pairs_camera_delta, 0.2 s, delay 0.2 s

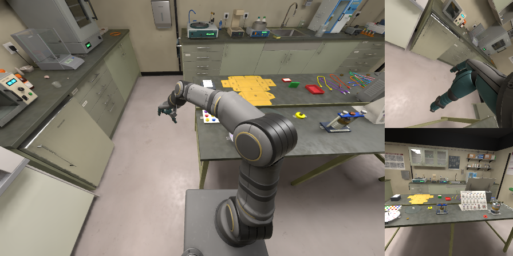R -126 -51 637, -2 63 77, -87 -39 30, 60, tips 13 -10 103, 13 89 104, 5 36 62. Base. Head 0 50. Camera 688, 0 -64 -77

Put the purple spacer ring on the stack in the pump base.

position x=-1 y=+0 z=+0 rotation rx=+0.0 ry=+0.1 rz=+0.0 thumb thumb_x=+1 thumb_y=-1 thumb_z=+0 index index_x=+0 index_y=+0 index_z=+0 middle middle_x=+0 middle_y=+0 middle_z=+0 | base forward=+6 left=+65 turn_left=-8.3
